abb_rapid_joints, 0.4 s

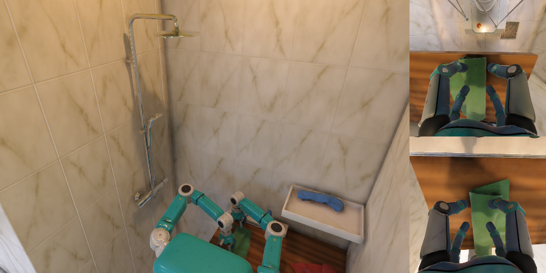R joints 97 18 -68 69 -92 99 25, 495 6 71, 1 -8 -100, -70 -71 5, 51, tips 0 -32 123, 32 0 123, 0 32 123, -32 0 123. L joints 102 31 -75 119 -82 80 -117, 302 -3 71, 0 -9 -100, -70 71 -7, 50, tips 0 32 123, 32 0 123, 0 -32 123, -32 0 123. Torso joints 330. Base. Camera -615 -357 1357, 77 42 -49, 47 -88 0
T_ROB_R: MoveAbsJ [96.5,17.6,-68.2,68.7,-91.8,98.9,24.9], vmax, fine, tool0;
T_ROB_R: g_MoveTo 50.7;
T_ROB_R: Set_thumb [0.0,-32.0,123.4];
T_ROB_R: Set_index [32.0,0.0,123.0];
T_ROB_R: Set_middle [0.0,32.1,123.4];
T_ROB_R: Set_ring [-32.1,0.0,123.4];
T_ROB_L: MoveAbsJ [102.1,30.7,-75.1,118.6,-82.5,79.6,-116.6], vmax, fine, tool0;
T_ROB_L: g_MoveTo 50.5;
T_ROB_L: Set_thumb [0.0,32.2,122.9];
T_ROB_L: Set_index [31.8,0.0,122.9];
T_ROB_L: Set_middle [0.0,-31.7,122.8];
T_ROB_L: Set_ring [-31.6,0.0,122.7];
Set_torso [330.2];
Set_base [0.0,0.0,0.0];

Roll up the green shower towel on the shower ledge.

T_ROB_R: MoveAbsJ [98.8,12.3,-70.3,62.0,-92.3,101.0,23.8], vmax, fine, tool0;
T_ROB_R: g_MoveTo 51.4;
T_ROB_R: Set_thumb [0.0,-32.2,123.9];
T_ROB_R: Set_index [32.9,0.0,123.2];
T_ROB_R: Set_middle [0.0,32.4,123.6];
T_ROB_R: Set_ring [-32.5,0.0,123.7];
T_ROB_L: MoveAbsJ [99.2,35.3,-74.6,123.4,-85.2,76.8,-117.1], vmax, fine, tool0;
T_ROB_L: g_MoveTo 51.0;
T_ROB_L: Set_thumb [0.0,32.6,123.0];
T_ROB_L: Set_index [32.5,0.0,123.0];
T_ROB_L: Set_middle [0.0,-32.2,122.8];
T_ROB_L: Set_ring [-32.4,0.0,122.8];
